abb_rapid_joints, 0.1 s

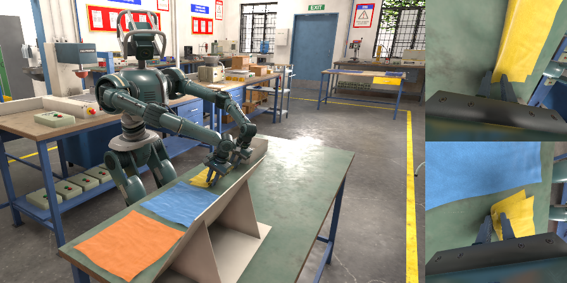R joints 84 11 -114 51 -65 82 -54, 512 -110 24, -34 1 -94, -94 1 34, 20. L joints 77 11 -99 49 101 -89 -53, 511 98 25, -35 -1 -94, -94 2 35, 20. Torso joints 402. Base. Camera 1122 -1089 621, -50 80 -33, 85 53 1
T_ROB_R: MoveAbsJ [83.9,11.0,-114.3,51.1,-65.3,82.1,-53.9], vmax, fine, tool0;
T_ROB_R: g_MoveTo 19.7;
T_ROB_L: MoveAbsJ [77.4,10.7,-99.1,49.0,101.2,-89.3,-53.5], vmax, fine, tool0;
T_ROB_L: g_MoveTo 20.3;
Set_torso [401.6];
Set_base [0.0,0.0,0.0];

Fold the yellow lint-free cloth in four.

T_ROB_R: MoveAbsJ [84.3,10.5,-114.0,49.7,-65.0,83.2,-54.6], vmax, fine, tool0;
T_ROB_R: g_MoveTo 25.7;
T_ROB_L: MoveAbsJ [77.9,9.9,-98.7,47.3,101.4,-90.1,-54.3], vmax, fine, tool0;
T_ROB_L: g_MoveTo 26.3;
Set_base [0.0,0.1,0.0];
